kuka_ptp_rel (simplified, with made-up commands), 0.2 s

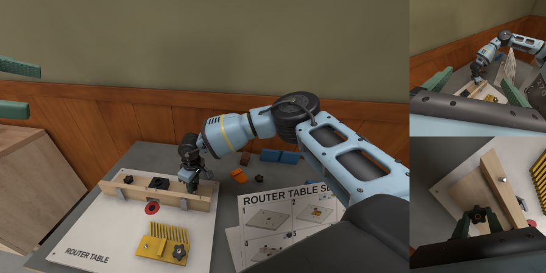R joints 107 21 -122 86 -79 62 -159, 485 -121 72, 0 0 -100, -64 77 0, 36. L joints 85 45 -26 112 -71 78 -17, 400 140 527, 25 -88 -40, -96 -17 -21, 110. Torso joints 512. Base. Camera 102 -30 594, 77 -28 -57, -34 -94 0

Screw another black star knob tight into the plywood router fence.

R: PTP_REL {A1 0.01, A2 0.26, A3 -0.07, A4 0.19, A5 -0.11, A6 -0.08, A7 -0.05}
R: GRIP(25.9)
